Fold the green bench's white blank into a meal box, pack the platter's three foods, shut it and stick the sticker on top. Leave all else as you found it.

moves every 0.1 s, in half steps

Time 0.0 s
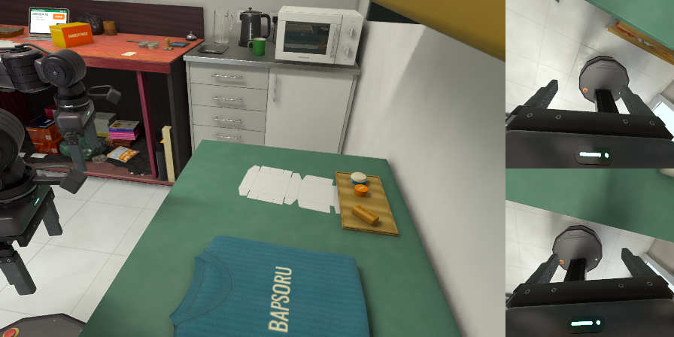C533 R421606337500600500518500402110e339556300 L404606418500600500517500402110e314555420

R498498500 L498498500
B501502500
B502507500
B505513500
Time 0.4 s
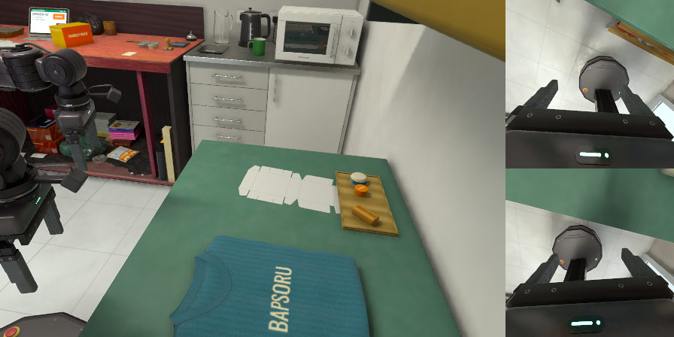C533 R421606339500600500518500402110e339556301 L404606419500600500517500402110e314555422

B507520500
B510527500
B512533500
B514538500
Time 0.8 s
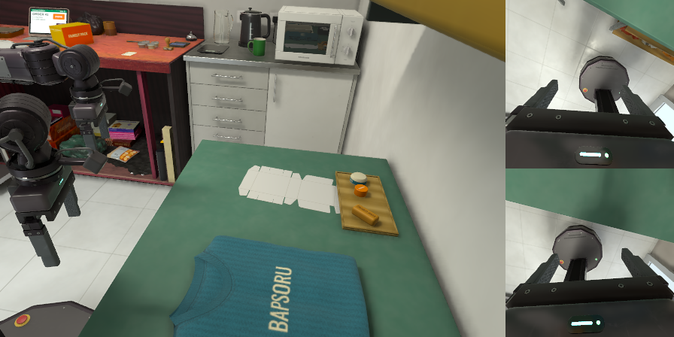C533 R423606353500600500518500402110e341556313 L407606433500600500517500402110e316555433

B515543500
B517548500
B519552500
B520556501
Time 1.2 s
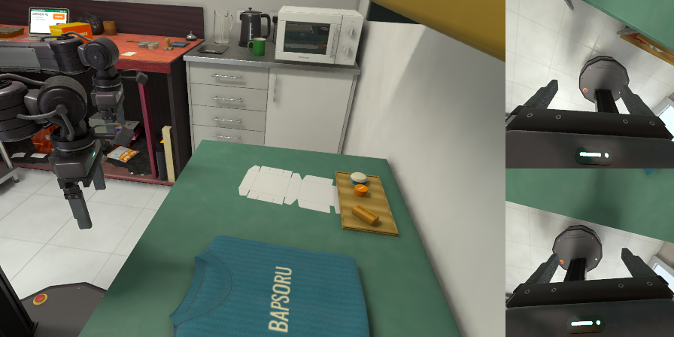C533 R427606375500600500518500402110e345556335 L411606456500600500517500402110e320555455

B521559501
B522561500
B523563500
L498500500 B523564500
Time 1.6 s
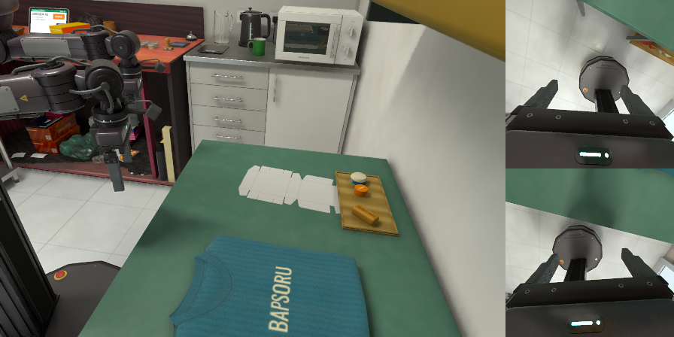C533 R432606401500600500518500402110e350556363 L415606481500600500518500402110e325555483

R498500500 B523564500
B523563500
B523563500
B522561500
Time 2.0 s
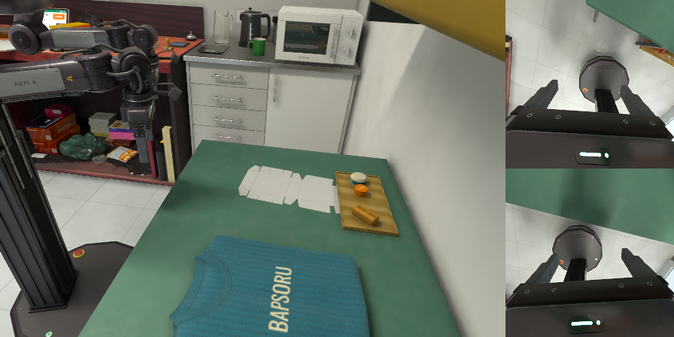C533 R437606434500600500518500402110e355556392 L421606515500600500518500402110e330555513

B521558501
B520555501
B519552500
B517547500
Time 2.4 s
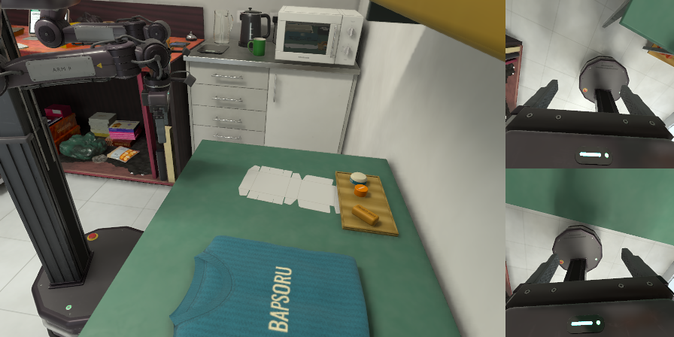C533 R442606460500600500518500402110e359556418 L425606540500600500518500402110e334555539

B515542500
B513537500
B511531500
B509525500
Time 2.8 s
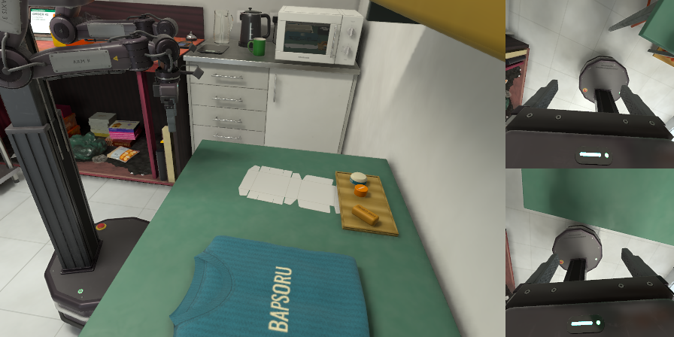C533 R444606476500600500518500402110e362556436 L428606556500600500518500402110e337555557

B507519500
B505513500
B502506500
hold
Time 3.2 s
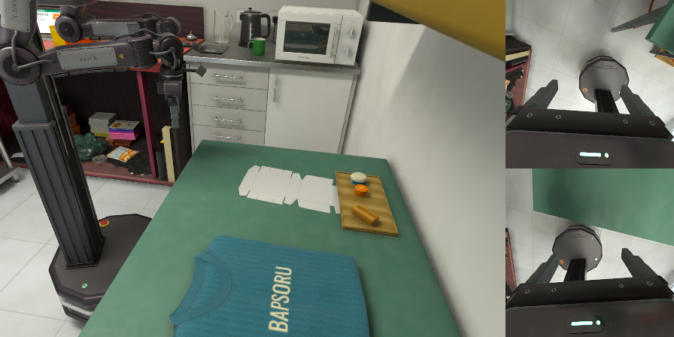C533 R445606481500600500518500402110e363556442 L429606561500600500518500402110e338555563

hold
hold
hold
hold
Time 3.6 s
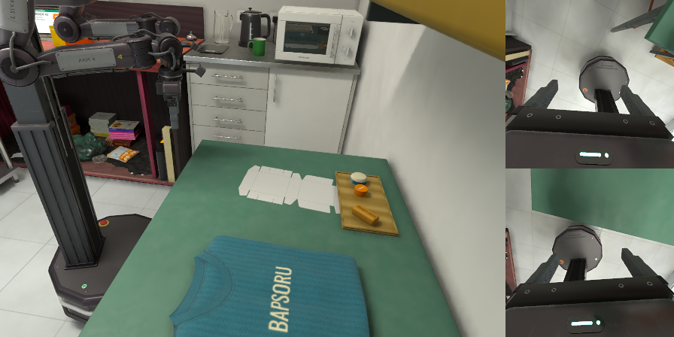C533 R445606480500600500518500402110e363556442 L428606560500600500518500402110e338555563

hold
hold
hold
hold
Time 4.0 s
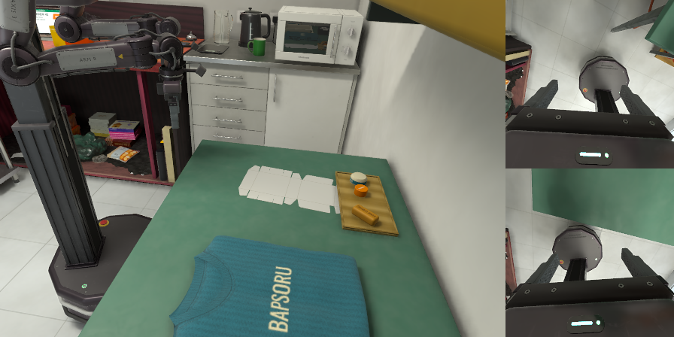C533 R445606480500600500518500402110e363556442 L428606561500600500518500402110e338555563

R509482509497504494479 L500496500503502494474
R522464522491508485460 L504494502505502490460
R531450529486512477500 L504494504505502488460
R534444523481518468500 L504494504503502488460
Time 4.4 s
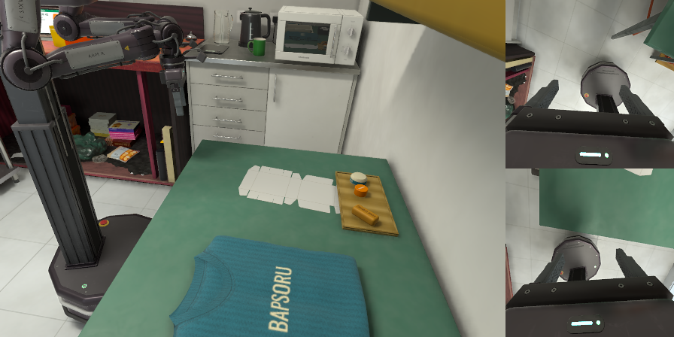C533 R451598485513599491510490401083e373556433 L429605562507600503516502401100e336554566

R531460489476528460500 L504492502503504486460
R533486447472536453500 L506488499506506482460
R551512410474538451500 L511476489507512465460
R574530393480536452500 L512462479505518448460
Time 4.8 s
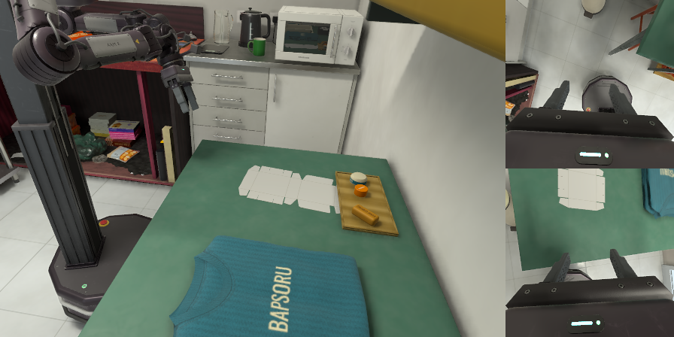C533 R461597472540585465477472407070e401543410 L432601560528596506510503401066e330550575

R594538402490526457500 L508448463496526437460
R608540420495516463500 L505436448488532433465e443418597
R618544439501506472500 L505428446482534432500e450416582
R625546454506498476500 L507426450478536432500e462420567
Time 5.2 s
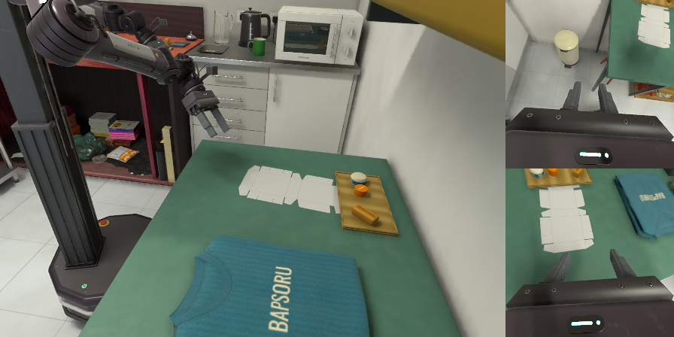C533 R486606455557571458461478411070e416531404 L433587550570570486486495401030e318533597

R627550470509492485500 L508424461478538434500e480426564
R626554482513488491500 L504418474478538434500e500432564
R617564495520486500500 L497418488476540435500e512438561
R600570501525484508500 L488420497478542438500e521450554
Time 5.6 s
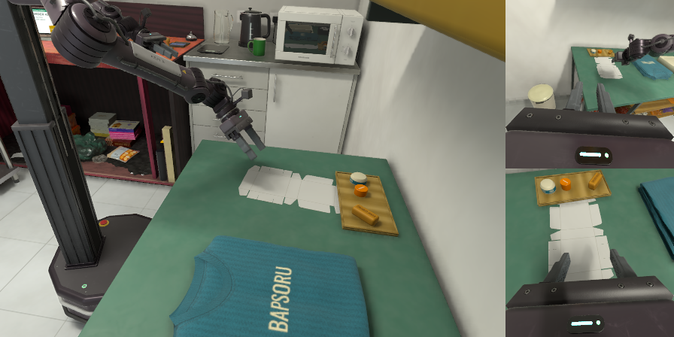C533 R514619450563572471467490406070e421533412 L434569544585527454454493412024e316518611

R570564507525486512500 L477428506481540446500e524460544
R539548510521492510500 L473440509484534456500
R515526509513496507500 L481464508490520475500
R500508504 L494488503497506490500
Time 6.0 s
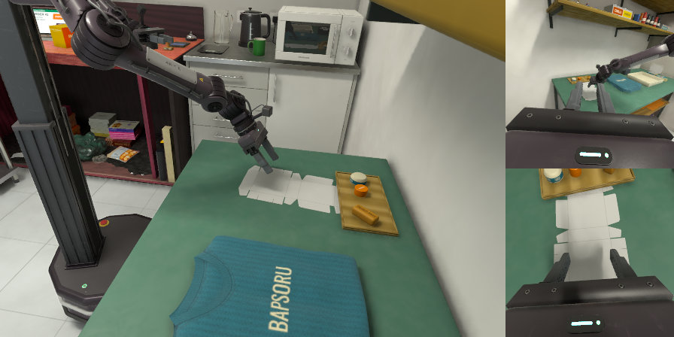C533 R523628452559579483472500404070e425537420 L430559546577500436436499423024e320511618

L498498500
hold
hold
hold
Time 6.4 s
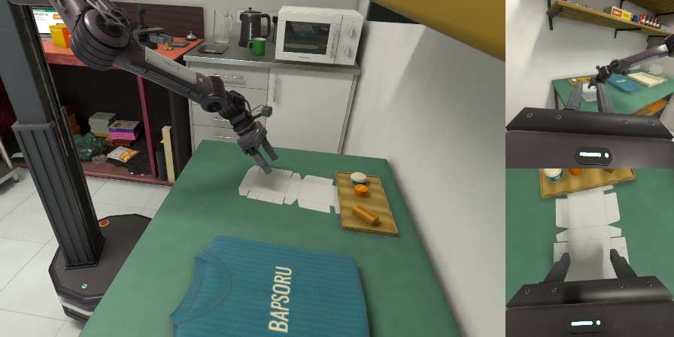C533 R522628452559579483473500404070e424537420 L430559546577500436436500423024e320511618

hold
R496498500
hold
hold
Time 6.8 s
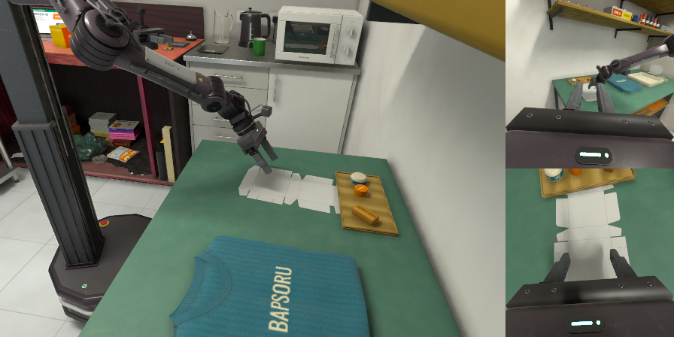C533 R522628452559579483473500404070e424537420 L430559546577500436436500423024e320511618

hold
R496518500
R492538501
R488550503e507510529
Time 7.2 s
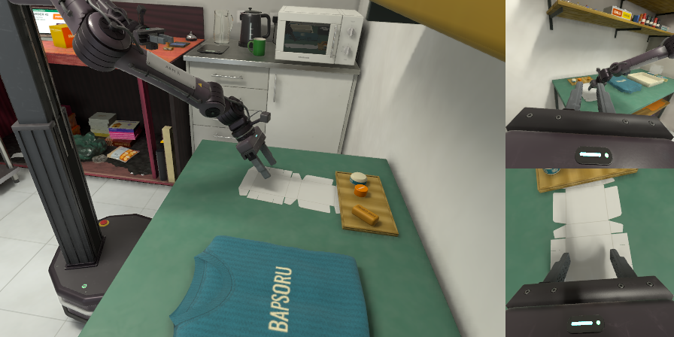C533 R521634452559579483473500404070e424538422 L430559546577500436436500423024e320511618

R488550503500498498500
R492540501
R494528499500500500500
R498522500
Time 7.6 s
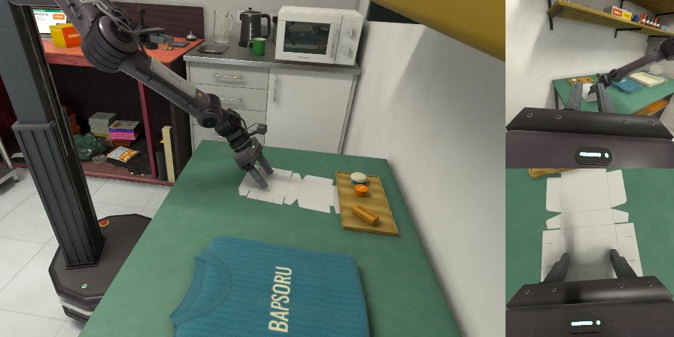C533 R520642452559579483473500404070e425540428 L430559546577500436436500423024e320511618

R498518500
R498510500
R490510501
R453510510
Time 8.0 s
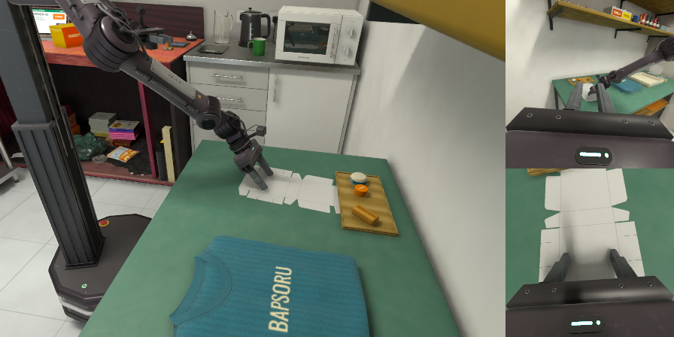C533 R519643453560578483473500404070e426541431 L430559546577500436436500423024e320511618

R418510520
R428510515
R465510505
hold
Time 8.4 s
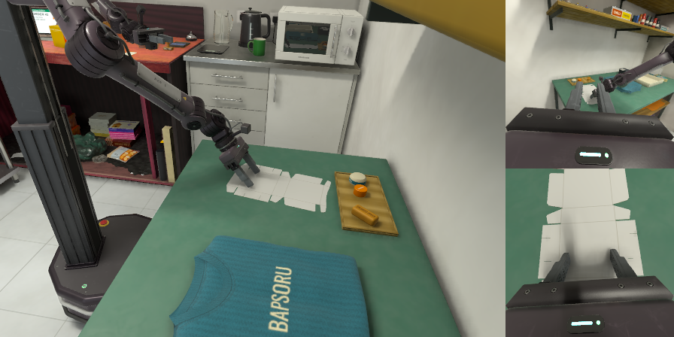C533 R509643455561578483473500404070e420542424 L429559546577499436436500423024e320511618

hold
R502496498
R513484495502502502500
R533484489500506500500
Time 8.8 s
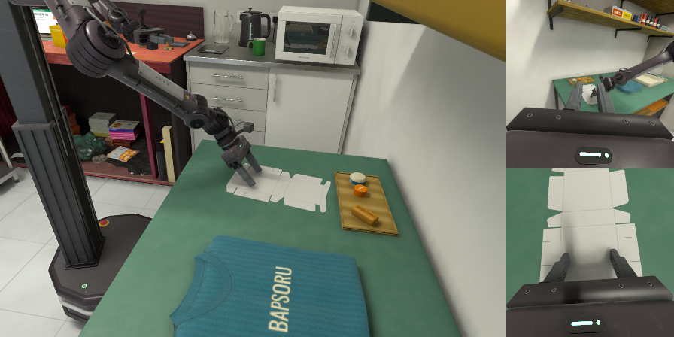C533 R511642455560578483472500404070e420542423 L430559546577500436436500423024e320512618

R542498486500506500500
R529510491
R504516496
R474510502e497500494
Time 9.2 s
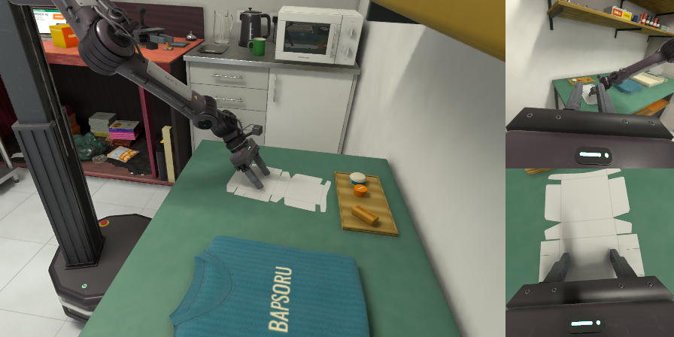C533 R517643453559578481470500405070e423542429 L430559546577500436436500423024e320511618

R447508503500496502500
R434508502500494502500
R432508502502492502500
R433508504502492502500
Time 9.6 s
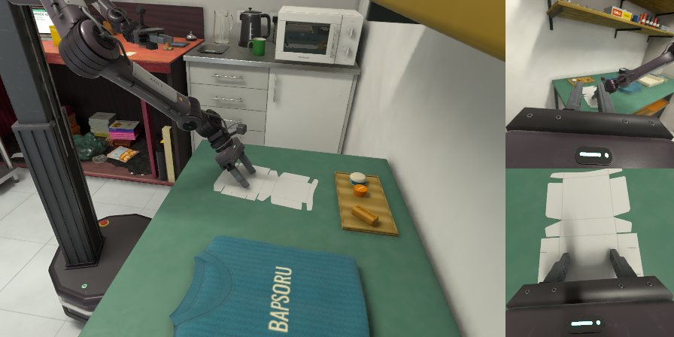C533 R504643454561578484474500403070e418541420 L430559546577500436436500423024e320511618

R433510506500494502500
R433508506502494502500
R431508504502494504500
R431510504502494504500e482492474
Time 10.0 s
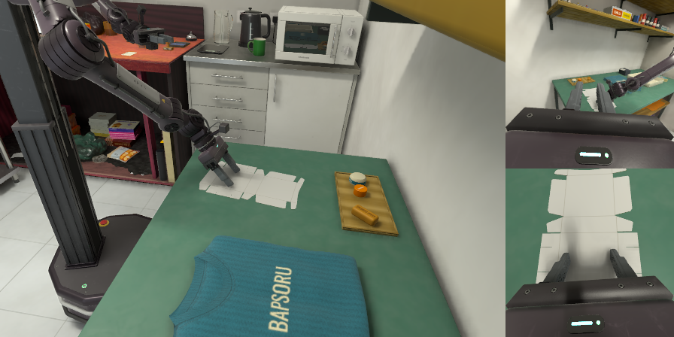C533 R492643455561578487479500402070e413541414 L430559546577500436436500423024e320511618

R431508506502494502500
R431508504502494502500
R433510504502494504500
R431510506502494504500
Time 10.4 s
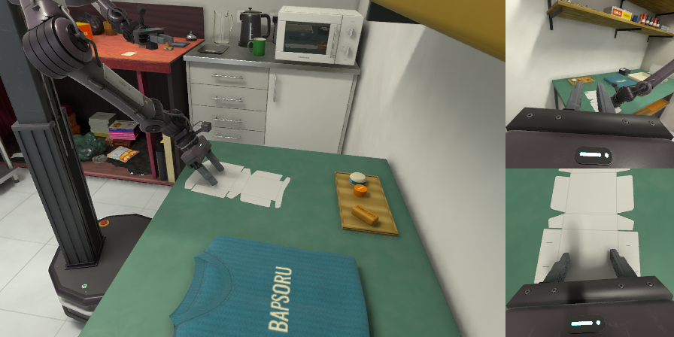C533 R479643457562578489483500401070e409539409 L430559546577500436436500423024e320511618

R429510505502494504500
R429510505502494504500
R429510505502492504500e489494487
R429510503502492504500
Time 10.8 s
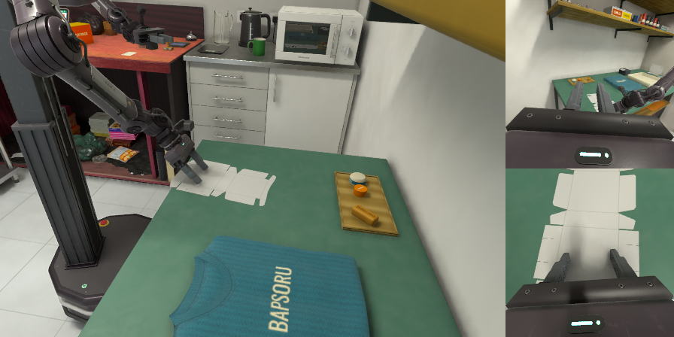C533 R466643458563578493489500401070e406538405 L430559546577500436436500423024e321511618

R429510503502494504500
R427510505502494504500
R431506504502494504500
R454490502
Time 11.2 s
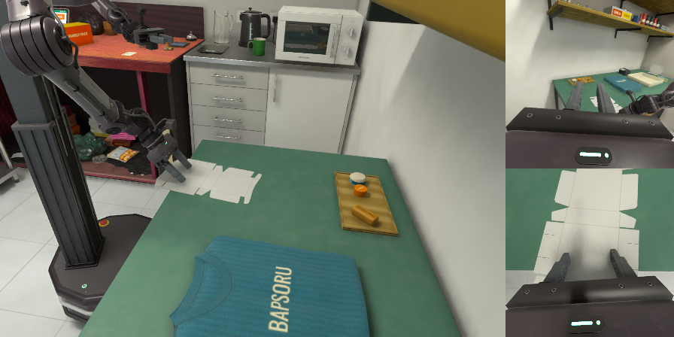C533 R453643459562578496493500400070e403537403 L430559546577500436436500423024e321511618

R478472500498498504494
R480466500482488498500e513490495
R466474501466474495487
R459486504456468494500
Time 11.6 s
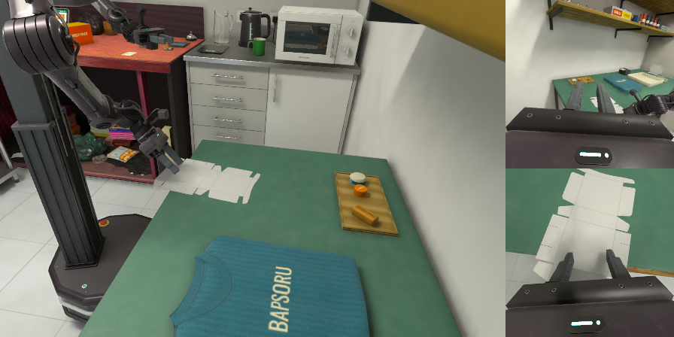C533 R449637459564576492503487401057e405536403 L430559546577500436436500423024e321512618

R457498506452466493494
R455504506453466492500
R457504504455466492493
R465502505462472494500
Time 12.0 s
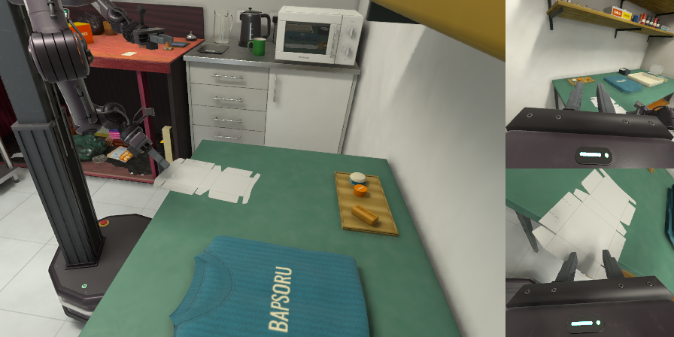C533 R439638461572568484528450418044e406544414 L430559546577500436436500423024e320511618

R476502504470480495500
R478502504474482496500e467526525
R476502504474480496494e421526507
R470504503464474495500e387526505
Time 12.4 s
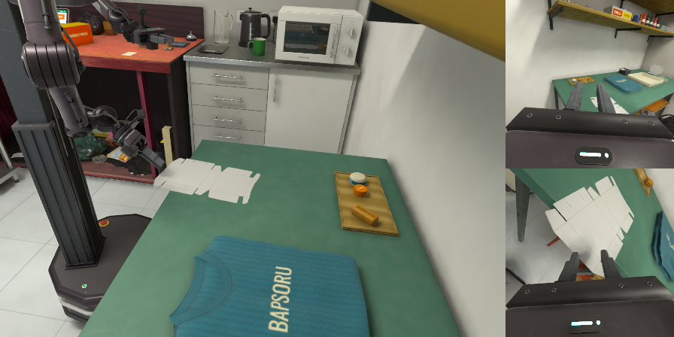C533 R434638462577561482538434435038e397549419 L430559546577500436436500423024e321511618

R468504501457468492500e388522518
R478510500453464491500e415516524
R494516499452464493500e445512527
R508522501454464494500e461508526
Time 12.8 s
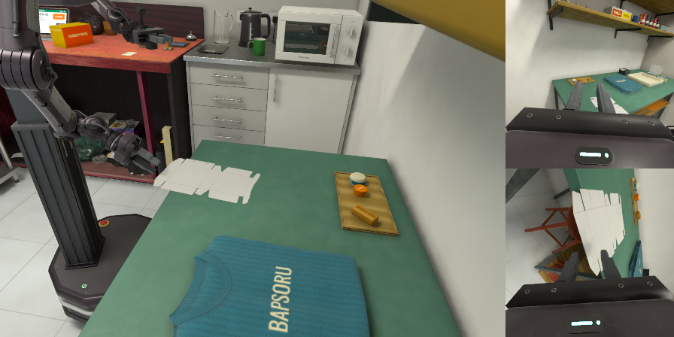C533 R431641463585550483546415474038e379553423 L429559546577499436436500423024e321512618

R514522501460466496497e472506521
R508512499476480498497e485502511
R500504498494494499497
hold
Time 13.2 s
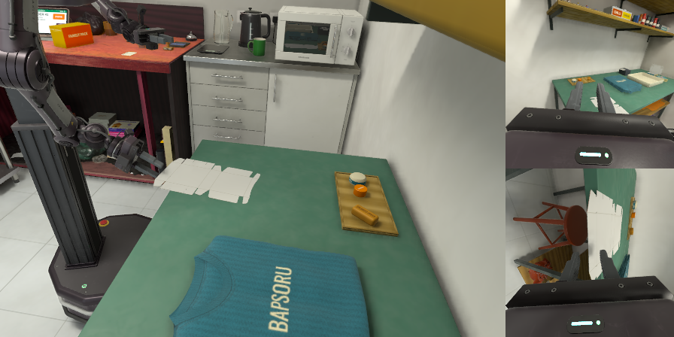C533 R433643463587547487546412493035e375554426 L430559546577500436436500423024e321512618

hold
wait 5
R500500496
hold
hold
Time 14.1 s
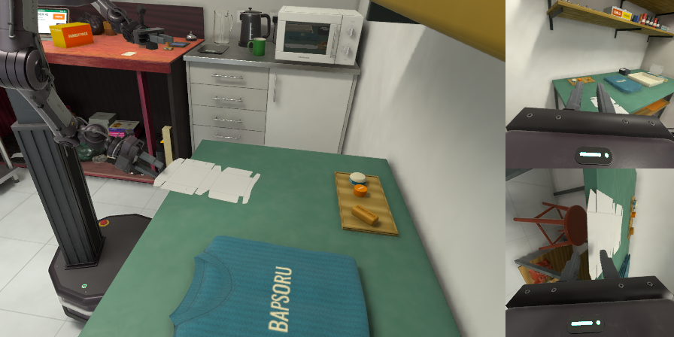C533 R433643462587547487547412493035e375554426 L430559546577500436436500423024e321512618

R500498502500502500500
R505500513500512500500e487508531
R512500521500522498500e479514556
R519500514498518500500e484510545
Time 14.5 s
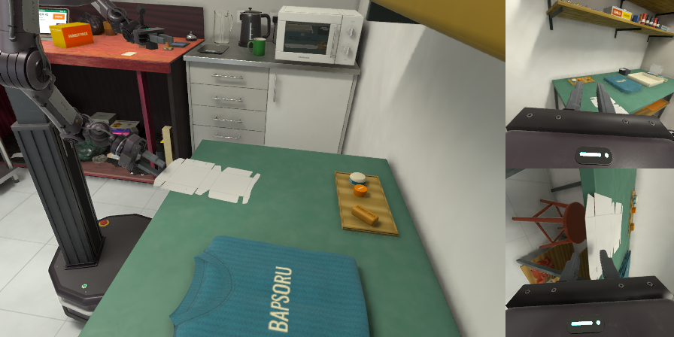C533 R434643465586547479545412489035e373556432 L430559546577500436436500423024e321512618

R526500500e492504517
R531500491500502500500e496500502
R529500487502502500465e496500498
R519500492e498500498
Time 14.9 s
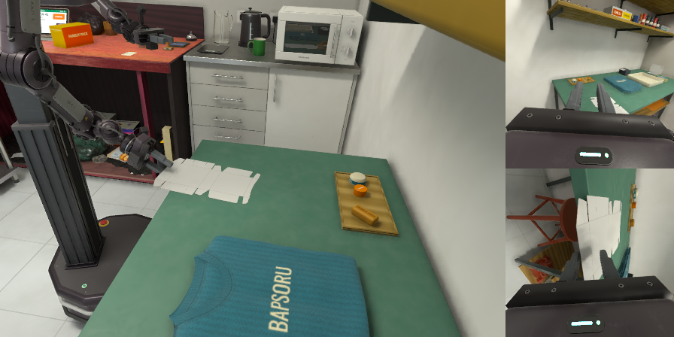C533 R441644464585547476545412487035e371556434 L430559546577500436436500423024e321512618

hold
hold
hold
hold
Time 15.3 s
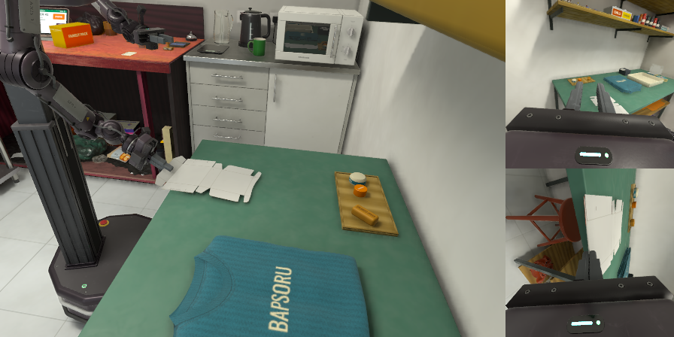C533 R442643464585547476545412487000e371556434 L430559546577500436436500423024e321512618

R498496498500498502500
R500472496499488508500
R502444496499478514500
R500424496500470520500
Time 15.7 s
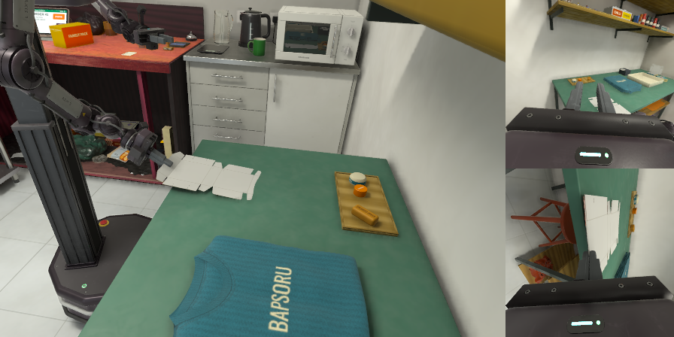C533 R442637464584552483551415492000e372552423 L430559546577500436436500423024e321512618

R500414498500466524500
R502406502500462526500
R503398508497458528500
R502398516495456528500
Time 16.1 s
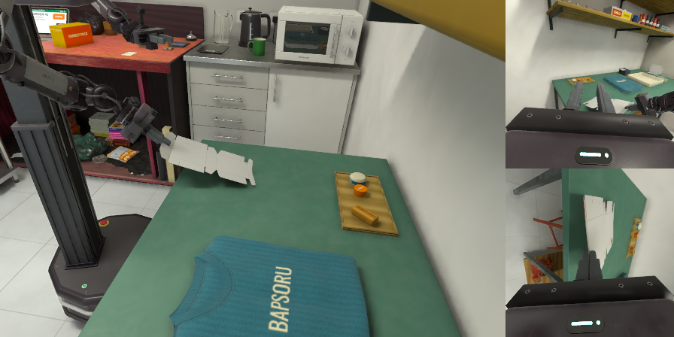C533 R442620464575566502566425507000e379535396 L430559546577500436436500423024e321512618

R505402529493454527500
R507416537492456523500
R506436539490462517500
R504452539491466515500
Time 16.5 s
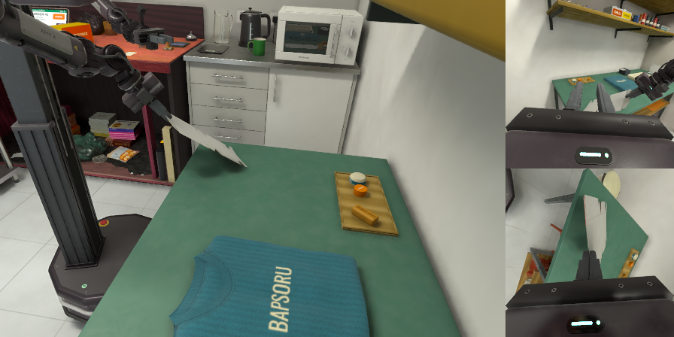C533 R443599471556581520572441538000e391516384 L430559546577500436436500423024e321512618

R505458537491468513500
R507464537489470511500
R506470539489472509500
R506472541489474509500e541546532
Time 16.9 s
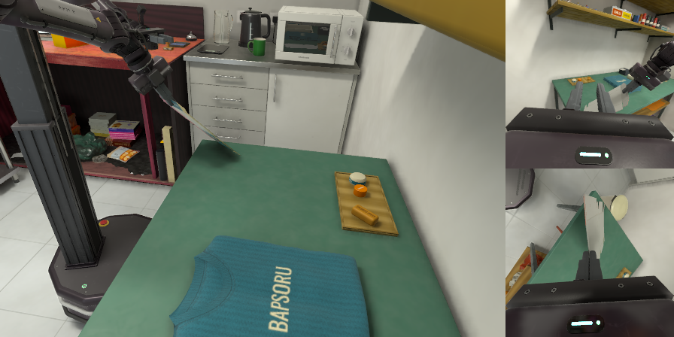C533 R445591479543587525565451558000e397515385 L430559546577500436436500423024e321512618

R506474543487472511500e562558550
R508476545487470511500e576560567
R510476547487468509500e585548578
R508476547485470509500e593532581
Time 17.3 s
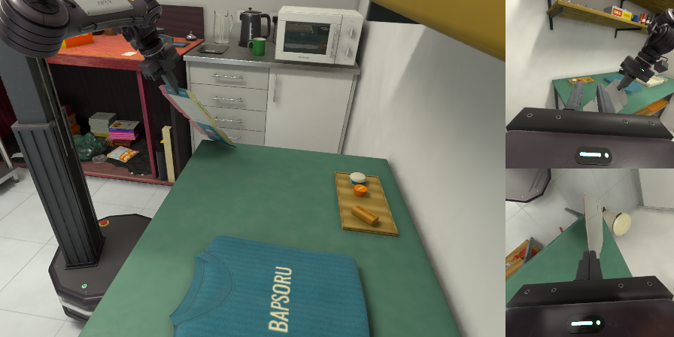C533 R447586488533591525555460573000e412526397 L430559546577500436436500423024e321512618

R506478545487472509500e595504575
R504480541487474509500e601468562
R505480537487474507500e601440556
R508476541487472507500e599422560
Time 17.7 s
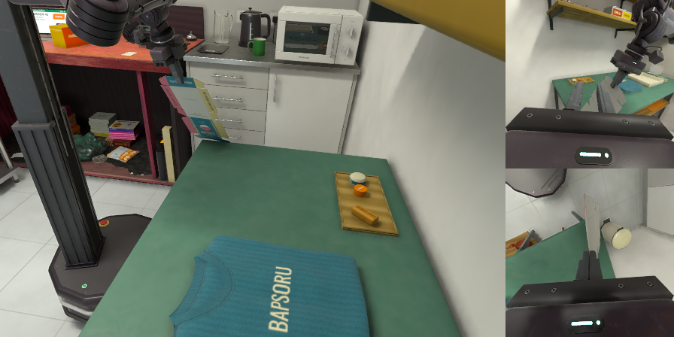C533 R449581497523595521540471587000e433521411 L430559546577500436436500423024e320511618

R509472549485466509500e595412577
R513468557481462510500e586410592
R514462566479456512500e572406607
R515458572479452512500e555404618
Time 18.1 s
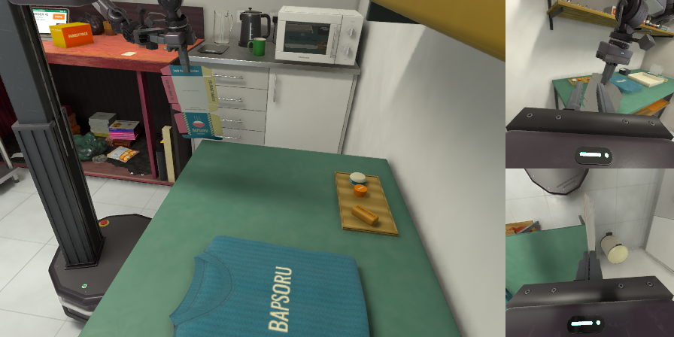C533 R451576509511598513516485597000e452501431 L430559546577500436436500423024e320511618

R515458570479452512500e535412616
R514460564481456510500e518424612
R507474537489474507500e506454569
R501490508498492502500e502482524
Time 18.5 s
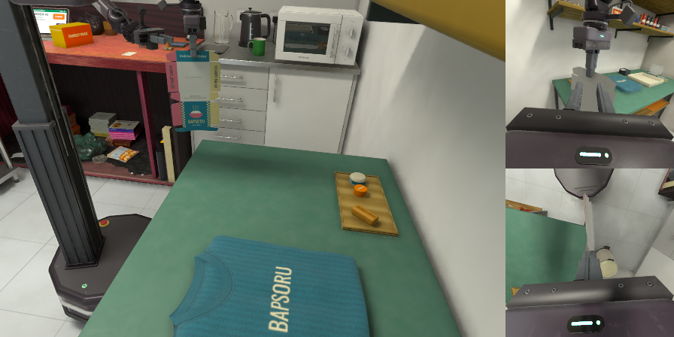C533 R455567524501600500483500599000e457486453 L430559546577499436436500423024e320511618

R499498494
hold
hold
hold
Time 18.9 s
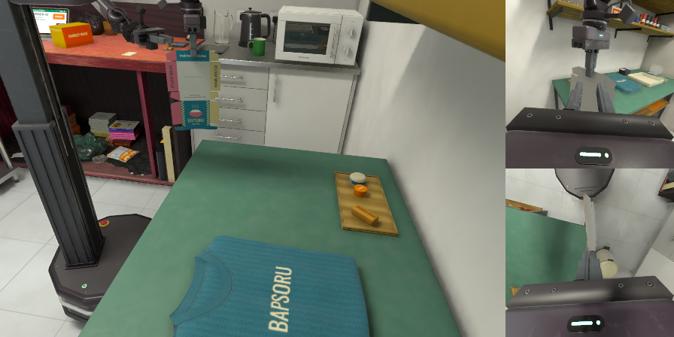C533 R455567524500600500482500598000e457485453 L430559545577500436436500423024e321511618

R498500502
R496500502 L496498500
hold
hold
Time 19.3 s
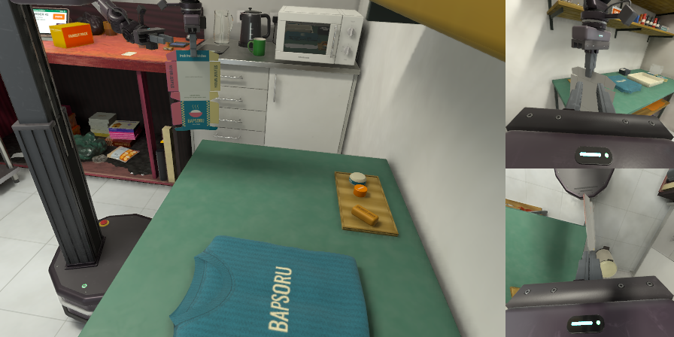C533 R455567525500600500482500598000e457485453 L429559546577500436436500423024e320511618

hold
hold
B502499497
R498498498 B507495488
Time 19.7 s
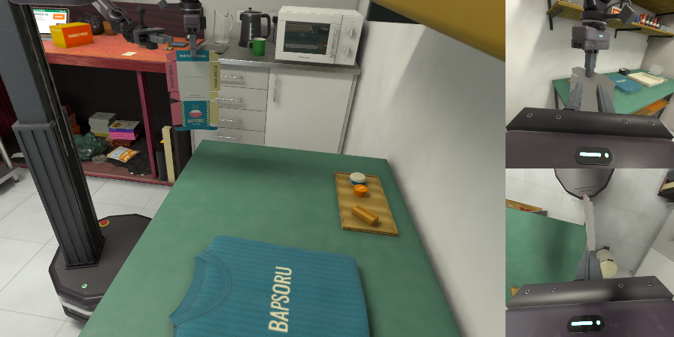C533 R455567524500600500483500598000e457485453 L430559546577499436436500423024e321511618

B515489474
B522483461
B528477450
B533473441
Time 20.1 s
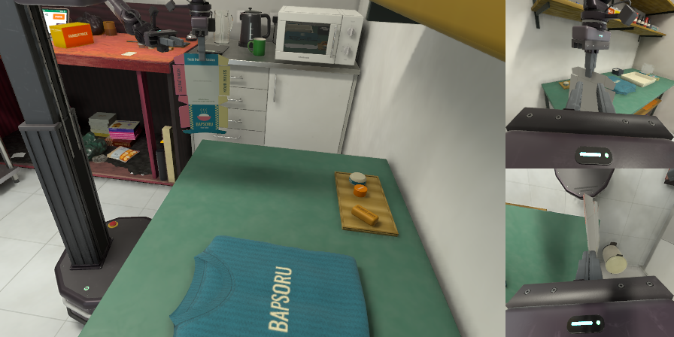C533 R466567508500600500494500600000e460485436 L443559532569499428428500431024e344512616

B538470434
B540468428
B540466426
B540466427
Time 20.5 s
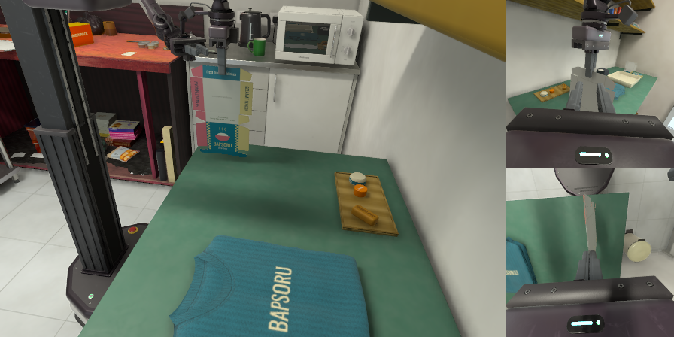C533 R484567472500600500515500599000e462485403 L468559500552500415415500448024e387511604

B538468431
B535471435
B531475443
B526479453
